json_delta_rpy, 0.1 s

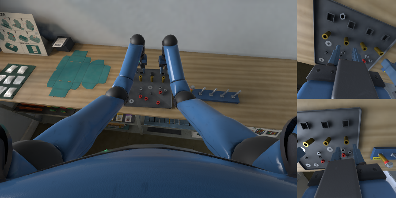R 648 -121 118, 0 0 -100, 6 -100 0, 39. L 658 48 116, 0 0 -100, 6 -100 0, 39. Base. Camera 95 0 756, 47 -1 -88, -2 -100 0

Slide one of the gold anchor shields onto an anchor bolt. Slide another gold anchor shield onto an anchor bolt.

{"right": {"position": {"x": -0.6, "y": 0.3, "z": -7.0}}, "left": {"position": {"x": -0.2, "y": 0.1, "z": -7.8}}}
